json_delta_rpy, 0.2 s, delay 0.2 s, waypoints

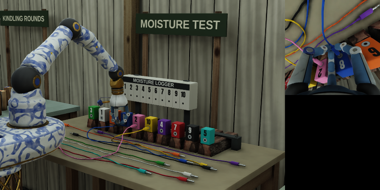R 600 15 856, 9 -1 -100, 89 45 7, 9, tips 0 -13 145, 14 7 145, -9 0 142. Base. Camera -883 -1360 1364, 76 63 -18, 64 -77 1

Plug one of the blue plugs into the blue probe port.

{"arm": {"position": {"x": -3.7, "y": 0.3, "z": -0.3}, "rotation": {"roll": -1.6, "pitch": -10.0, "yaw": -1.3}, "thumb": {"thumb_x": 0.0, "thumb_y": -1.3, "thumb_z": 0.1}, "index": {"index_x": 1.2, "index_y": 0.5, "index_z": 0.3}, "middle": {"middle_x": -1.0, "middle_y": 0.7, "middle_z": 0.0}}, "base": {"forward": 0.3, "left": 0.0, "turn_left": 0.0}}
